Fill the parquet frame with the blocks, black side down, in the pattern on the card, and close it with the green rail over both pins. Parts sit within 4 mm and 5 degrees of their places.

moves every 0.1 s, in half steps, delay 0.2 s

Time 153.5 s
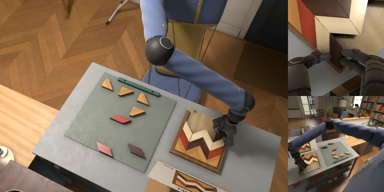C561 R606845385500600499465501594028t500473659i515524660m485524660e516714425

Rt500498500i500502500m500502500
Rt500497500i500503500m500503500
Ri500505500m500504500
Ri500503500
hold
hold
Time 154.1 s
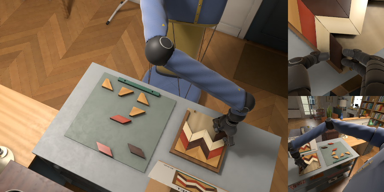C561 R606845385500600499465501594034t500470659i515527660m485527660e516713425

R497486501
R491468501
R470460499500504500500
R441468498500510500500
R409480497500514500500
R385490492500516500500e400486504
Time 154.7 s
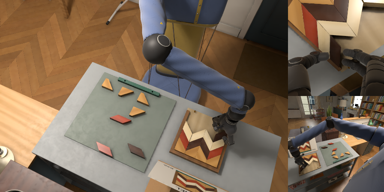C561 R603840385500600499466501594035t500470659i515528661m485528660e512710425

R373496491502518501500
R372496493502518501500
R372498493500518500500
R374498492500518500500
R373498491502518501500e402498526
